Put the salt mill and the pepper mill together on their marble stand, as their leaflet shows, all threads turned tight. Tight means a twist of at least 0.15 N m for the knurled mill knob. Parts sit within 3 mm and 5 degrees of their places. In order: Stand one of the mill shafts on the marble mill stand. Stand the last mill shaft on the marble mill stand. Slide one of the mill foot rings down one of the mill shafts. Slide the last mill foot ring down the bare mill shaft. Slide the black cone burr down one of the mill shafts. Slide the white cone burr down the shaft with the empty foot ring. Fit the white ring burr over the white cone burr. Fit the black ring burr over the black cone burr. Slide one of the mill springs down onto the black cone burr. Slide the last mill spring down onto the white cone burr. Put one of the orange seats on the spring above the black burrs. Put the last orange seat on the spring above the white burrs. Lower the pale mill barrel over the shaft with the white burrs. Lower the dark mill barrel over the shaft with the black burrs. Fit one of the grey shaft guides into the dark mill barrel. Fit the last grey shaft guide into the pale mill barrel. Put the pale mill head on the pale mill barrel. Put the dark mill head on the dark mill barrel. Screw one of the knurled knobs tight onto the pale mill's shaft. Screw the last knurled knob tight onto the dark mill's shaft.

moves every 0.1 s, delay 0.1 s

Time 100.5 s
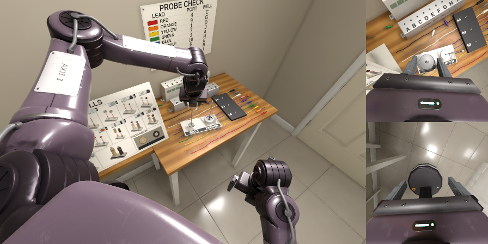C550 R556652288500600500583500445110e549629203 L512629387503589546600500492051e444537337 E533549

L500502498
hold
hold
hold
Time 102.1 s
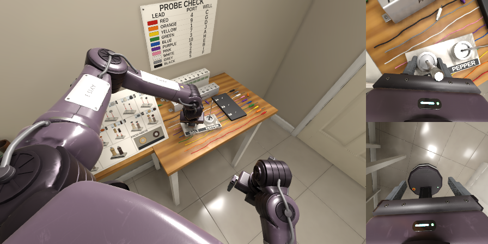C550 R556652288500600500583500445110e549629203 L512664386504589545600500492051e450557339 E533549

L500502498
hold
hold
hold
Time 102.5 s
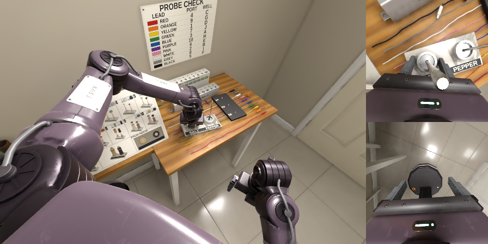C550 R556652288500600500583500445110e549629203 L512664386504589545600499492061e451558339 E533549

hold
L499493494
L499485489500500500471
L500474482500502500500
L500465477500505500500
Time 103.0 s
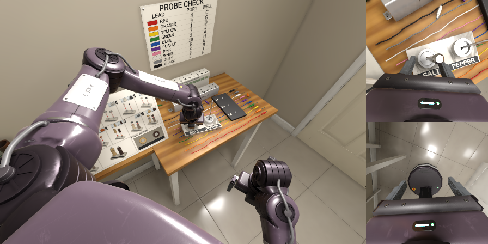C550 R556652288500600500583500445110e549629203 L512658382505589545600499491061e447554339 E533549

L501460478500509500500
L502458481500514500500e479479495
L503457483500517501500e478479493
L503456484500518501500e478482492
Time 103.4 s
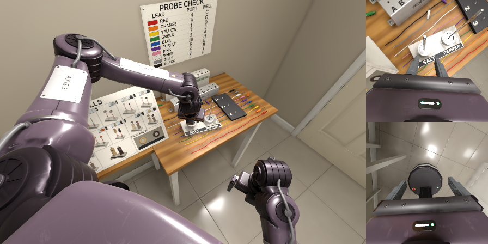C550 R556651288500600500583500445110e549629204 L513640374513589544596499472032e436545337 E533549

L503456484500519500500e476484490
L503457484499519500500
L503457484499518500500
L504456484500518500500
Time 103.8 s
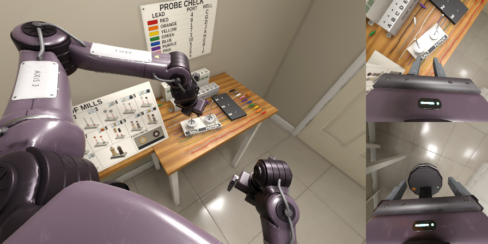C550 R556651288500600500583500445110e549629204 L514621367525589538584499446032e425539332 E533549

L504457484500518500500
L504457484500518500500
L503459484500517500500
L502464485500515501500e493491494
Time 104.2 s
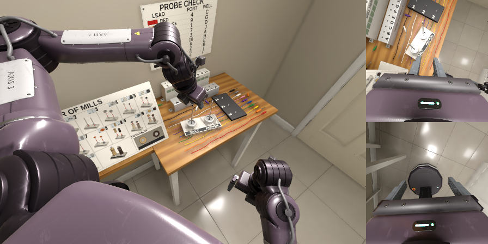C550 R556651288500600500583500445110e549629204 L515602361535589530566499425032e419536328 E533549

L502472489500512501500e497491496
L502480492500508500500e498494497
L501488495500505500500
L501493496500503500500
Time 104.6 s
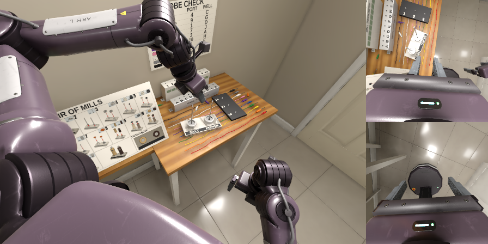C550 R556651288500600500583500445110e549629204 L515593357538589525555500417032e417534326 E533549

hold
hold
hold
B499501502
B497506510
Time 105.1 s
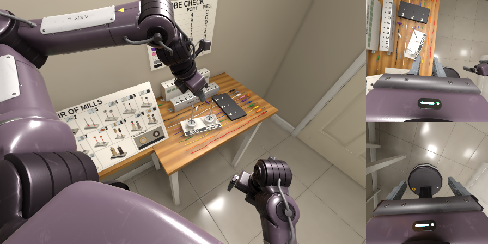C550 R556651288500600500583500445110e549629204 L516593357538589525554500416032e417533326 E533549

B495512521
B492518532
B489523542
B486529550
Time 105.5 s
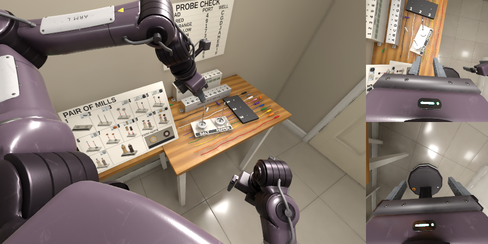C550 R555652288500600500583500445110e548629204 L515593357538589525554500416032e416533326 E533549

B484533559
B482536565
B480538570
B478541574
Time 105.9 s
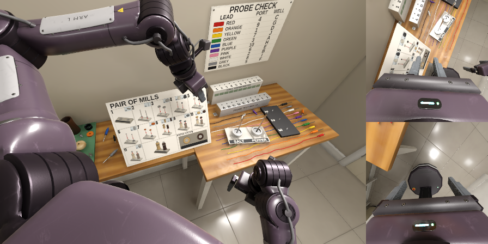C550 R555651288500600500583500445110e549629203 L515593357538589525554500416032e416533325 E533549

B478542577
B478542578
B478542577
B479541574
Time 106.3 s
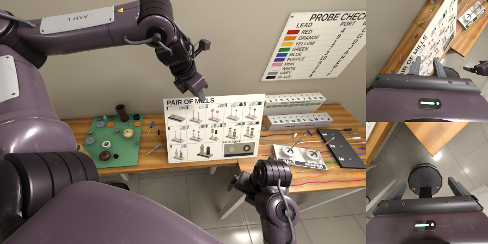C550 R556651288500600500583500445110e550629203 L516593357538589524554500416032e417533325 E533549

B481538570
B482535565
B484532557
B486528549
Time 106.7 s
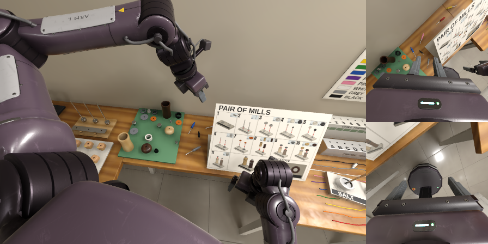C550 R556651288500600500583500445110e550629203 L516592357538589524554500416032e418533325 E533549

B489522540
B492516531
B495511520
B498505509
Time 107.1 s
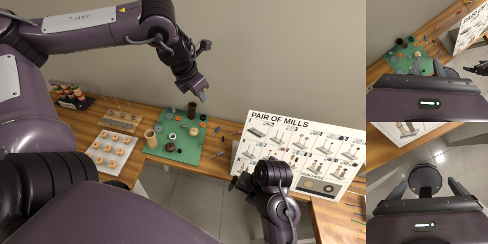C550 R557651288500600500583500445110e551629203 L517592357539589525554500416032e419533326 E533549

hold
hold
hold
hold
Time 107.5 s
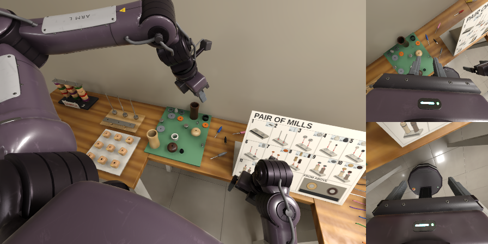C550 R556652288500600500583500445110e549629204 L516593357538589525554500416032e417533326 E533549

hold
hold
hold
hold
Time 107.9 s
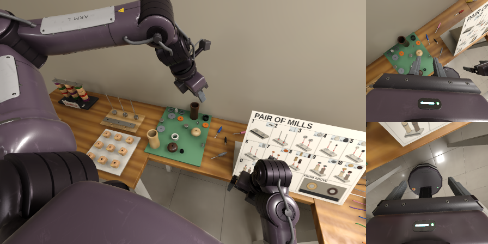C550 R556651288500600500583500445110e550629204 L516593357538589525554500416032e417533326 E533549

L499505497500503500500
L497513496500506500500
L494523494500510500500
L492532493500514500500
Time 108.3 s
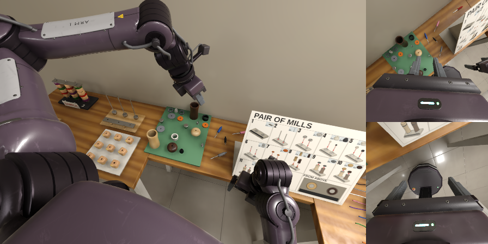C550 R556651288500600500583500445110e549629204 L514598356540589521547500411032e414537325 E533549

L490539492500516500500
L490541491501518500500
L490542490501518500500
L490542490500518500500
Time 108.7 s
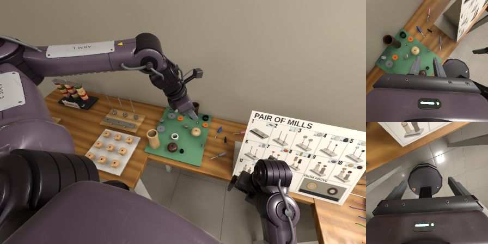C550 R556651288500600500583500445110e550629204 L510617353544589510522500402032e409545323 E533549

L490542490500518500500e497508499
L489542491500518500500
L489541491500519500500
L489541490500519500500
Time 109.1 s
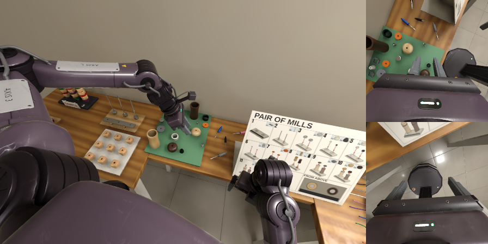C550 R556651288500600500583500445110e550629204 L505636349545589497493500400032e409548323 E533549

L490538491500517500500
L491534492500515500500e508512507
L493526493501511500500e505513505
L495518495500508500500
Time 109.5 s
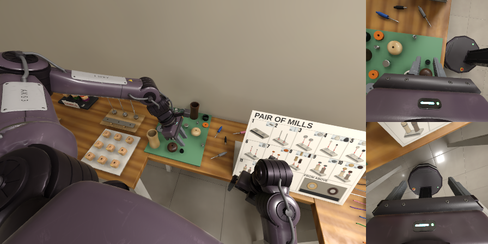C550 R556651288500600500583500445110e550629204 L501651346543589487471500404032e412553325 E533549

L497510497500505500500
L499505497
L500501498501501500500
hold
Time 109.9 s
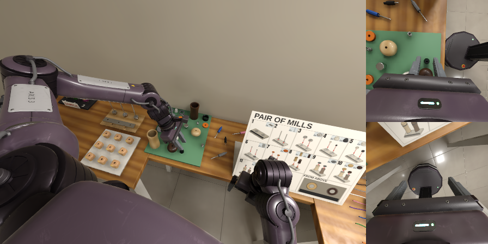C550 R556652288500600500583500445110e550629204 L500655345542589485466500406032e413554326 E533549

L500499499500500500500
hold
hold
L501505498
L501511497
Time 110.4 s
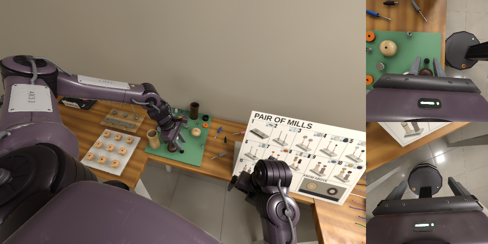C550 R556652288500600500583500445110e550629204 L501656345542589485466500406032e414554327 E533549

L501517497
L502520498
L501519498
L500513499500499500484
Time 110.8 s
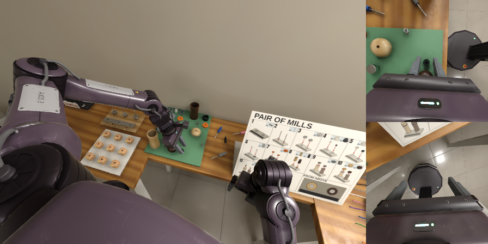C550 R556652288500600500583500445110e550629204 L501664345542589485466500406032e417557329 E533549

L500508499
L500504499
hold
hold
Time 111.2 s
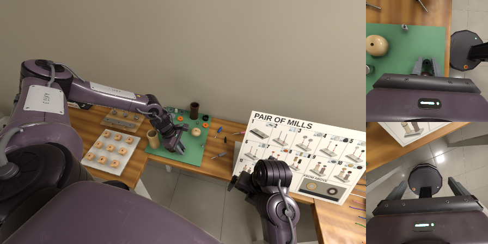C550 R556652288500600500583500445110e550629204 L501667345542589485467500406021e418558329 E533549

hold
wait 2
L500493498
L501485499
L503476501500498500500
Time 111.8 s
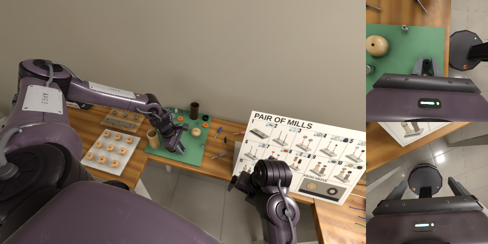C550 R556652288500600500583500445110e550629204 L501664345543589485467500406021e416557328 E533549

L504470502500496500500
L508470506500491500500
L513471510500487500500
L516470512500485500500
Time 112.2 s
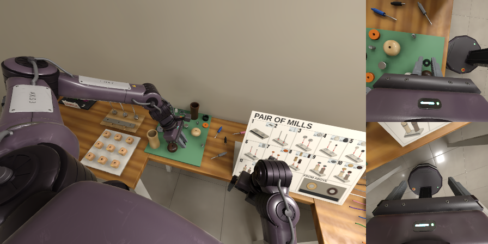C550 R556652288500600500583500445110e550629204 L505651348544589490479500402021e413554327 E533549

L517469513500483500500
L517468513500482500500e504490503
L517467513500482500500
L517467513500482500500
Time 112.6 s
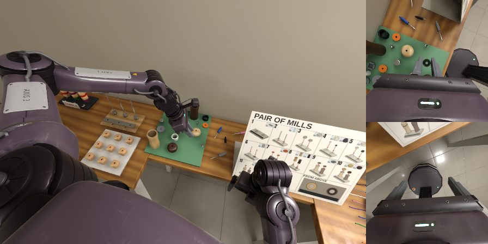C550 R556652288500600500583500445110e550629203 L512638354545589502506499400021e414551327 E533549

L517467513501482500500
L517467513501483500500
L517467513500483500500
L516468513500482500500
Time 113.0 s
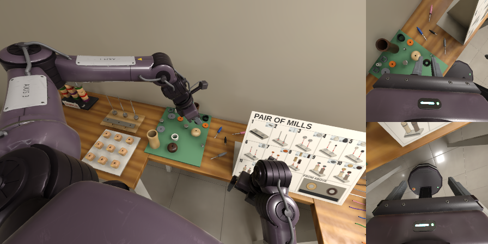C550 R556652288500600500583500445110e550629203 L519624361543589514533500405021e419547330 E533549

L516467514500482500500e520484508
L516467513500482500500
L516467513500482501500
L516468512500482501500
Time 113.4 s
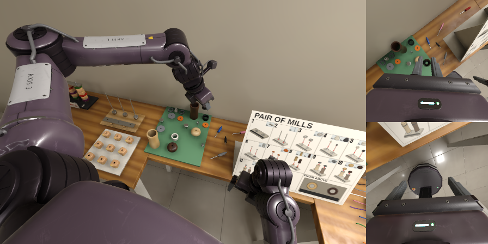C550 R556651288500600500583500445110e549629204 L526609367537589525558499418021e429540333 E533549

L516468512501483500500
L514470511501484500500
L512473510500486500500
L509480507500489500500
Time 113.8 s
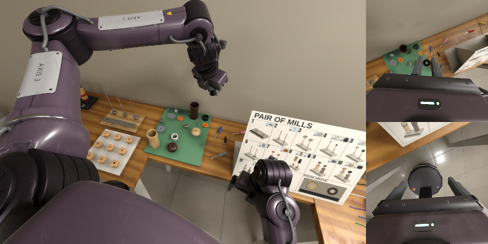C550 R556651288500600500583500445110e549629204 L532596373530589534576499435021e439533335 E533549

L506486504501492500500
L504491502501495500500
L502494500
L501497499500499500500
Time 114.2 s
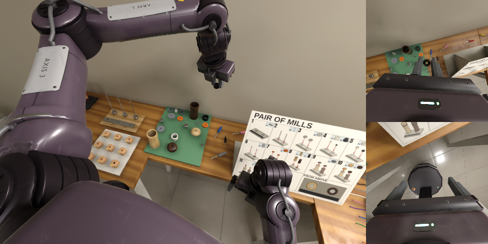C550 R556651288500600500583500445110e549629204 L534592375527589537581500441021e444531335 E533549

hold
hold
B501499498
B502494490
B504488479
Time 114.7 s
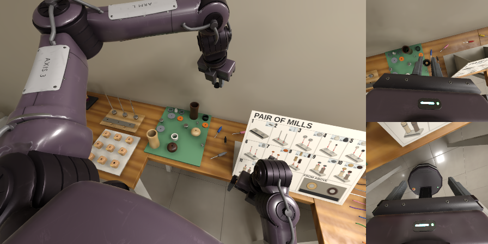C550 R556651288500600500583500445110e550629203 L534592375527589537581500442021e446531335 E533549

B507482469
B509477459
B511471449
B512467442
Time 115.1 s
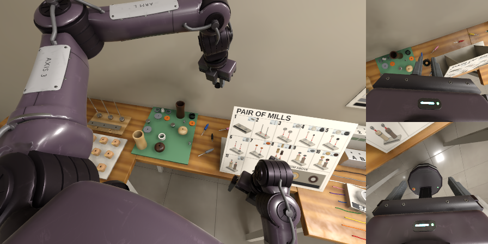C550 R556651288500600500583500445110e551629202 L535592374527589537581500442021e450531336 E533549

B513463435
B513460430
B514457425
B514456423
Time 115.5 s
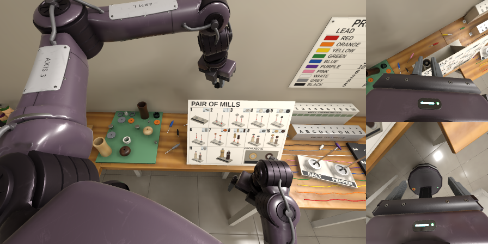C550 R556651288500600500583500445110e552629201 L535592374527589537581500442021e451531335 E533549

B515456422
B515457423
B514458425
B513459429
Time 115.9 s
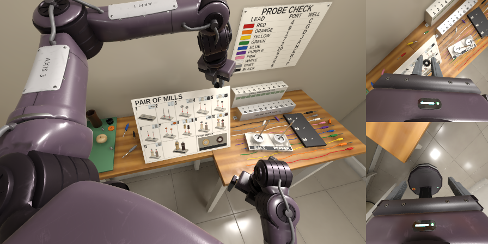C550 R555651288500600500583500445110e551629201 L534592374527589537581500442021e449531335 E533549

B513462434
B512467441
B510471449
B509476457
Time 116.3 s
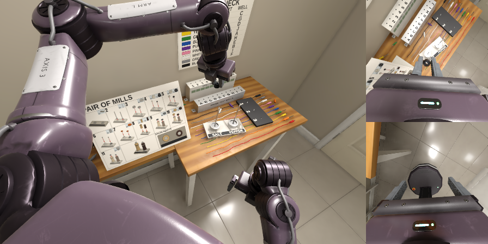C550 R555651288500600500583500445110e549629202 L534591374526589537581500442021e446531336 E533549

B507482467
B505488478
L497499500 B502493488
hold
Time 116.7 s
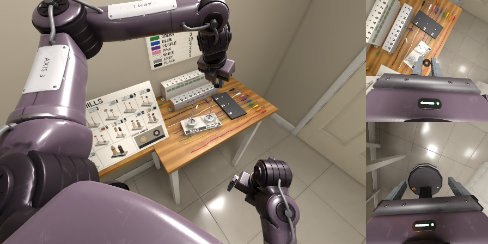C550 R555651288500600500583500445110e548629203 L534591375526589537581500442021e443531335 E533549

hold
hold
hold
hold
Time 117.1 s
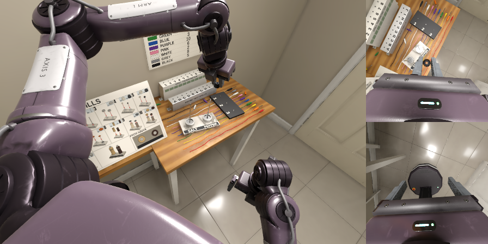C550 R556651288500600500583500445110e550629204 L534591375527589537581500442021e444531335 E533549

hold
hold
hold
hold
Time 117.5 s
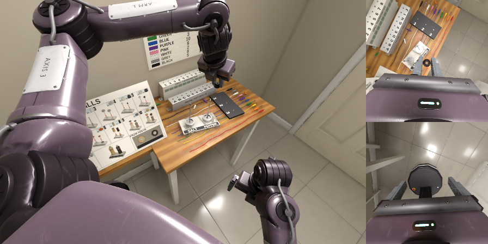C550 R555651288500600500583500445110e549629204 L534592375527589537581500442021e444531335 E533549

hold
L500505502500498500500e504498500
L500512506500495500500e507496500
L500523512500490500500e512501502
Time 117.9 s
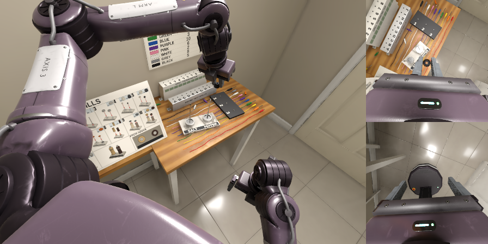C550 R556651288500600500583500445110e549629204 L534593376526589537583500444021e445530335 E533549

L500532518501487500500
L500539522501485500500
L500541523500483500500
L500537521500485500500
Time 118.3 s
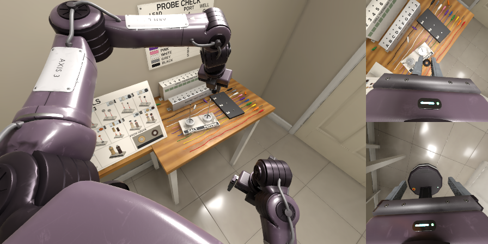C550 R556651288500600500583500445110e549629204 L534609385517589542592500462021e453536337 E533549

L499531517501487500500
L499523511501491500500
L499515506501494500500
L500508502
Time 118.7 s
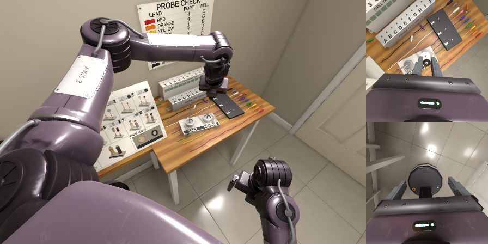C550 R555651288500600500583500445110e549629203 L534622392510589544598500478021e459541338 E533549

L500504500500498500500
L500501500
L500500499
hold
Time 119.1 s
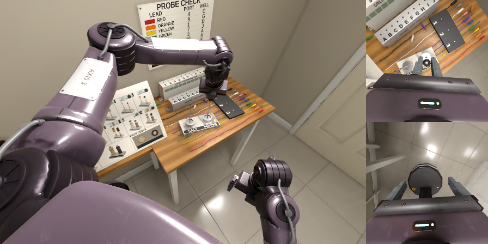C550 R555651288500600500583500445110e549629203 L534624393509589545598500481021e460542338 E533549

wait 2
L500499499
L501500501
L501500503
L501500503500501500500
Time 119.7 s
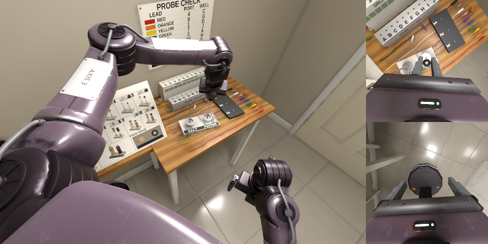C550 R556651288500600500583500445110e549629204 L534624394509589545598500481021e461543338 E533549

L501501503
L501501503
L501501503
L501501503
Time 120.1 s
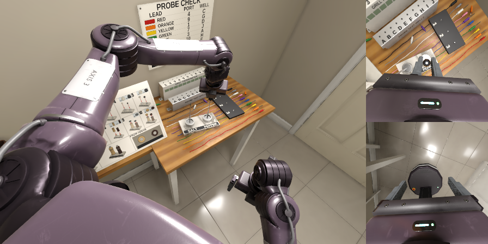C550 R555651288500600500583500445110e549629203 L535625396509589544598500480021e462543338 E533549

L500502502
L500503501
L500504499
L500503498
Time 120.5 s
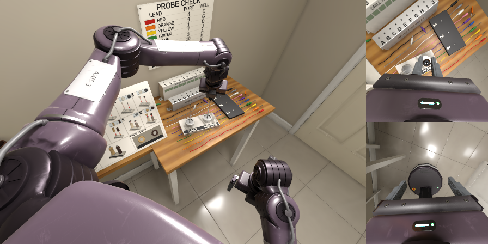C550 R555651288500600500583500445110e549629203 L535627397509589544598500480021e463544338 E533549

L500502498
hold
hold
hold
